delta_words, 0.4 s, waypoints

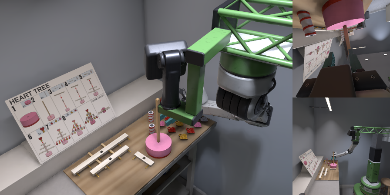R 50 819 963, -80 22 -56, 57 -4 -82, 43. Base. Camera 962, -3 58 81, 100 4 0

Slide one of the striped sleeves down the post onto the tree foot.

R left 10 down 51 away 57 tipaway 11 cw 17 tipright 18 B500500500
